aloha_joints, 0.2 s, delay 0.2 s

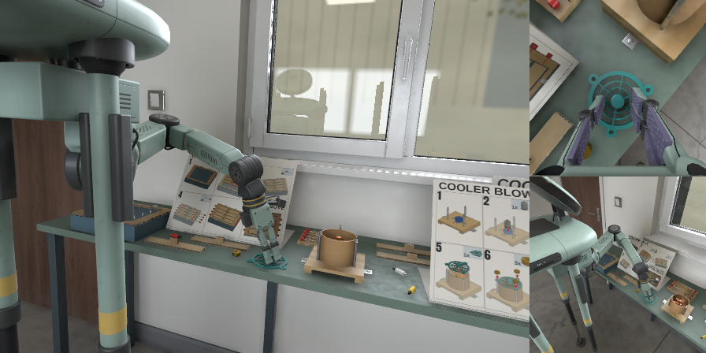R joints -21 102 97 136 104 69 -69, 506 -300 763, 20 -25 -95, -77 -63 0, 42. Torso joints 589. Base. Camera -302 -538 1114, 94 30 -16, 32 -95 6
[-0.369, 1.780, 1.694, 2.380, 1.822, 1.201, -1.201, 0.35, 0.589, 0.000, 0.000, 0.000]

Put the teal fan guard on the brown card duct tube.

[-0.366, 1.780, 1.694, 2.378, 1.822, 1.202, -1.202, 0.10, 0.589, 0.000, 0.000, 0.000]
